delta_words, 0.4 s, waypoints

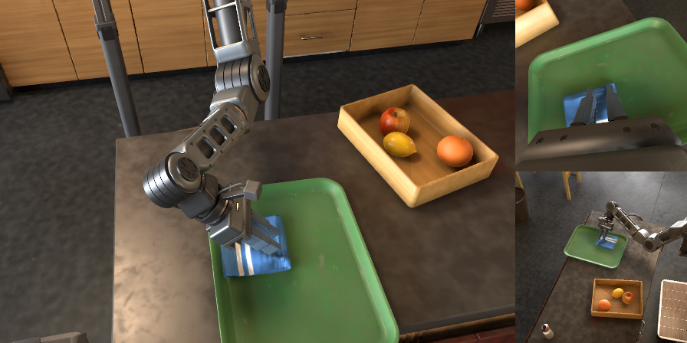R 26 691 490, 70 71 1, 1 0 -100, 22. Camera 750, 0 72 69, 100 0 0

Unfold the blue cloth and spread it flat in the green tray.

R left 60 up 9 away 42 ccw 3 tipleft 4
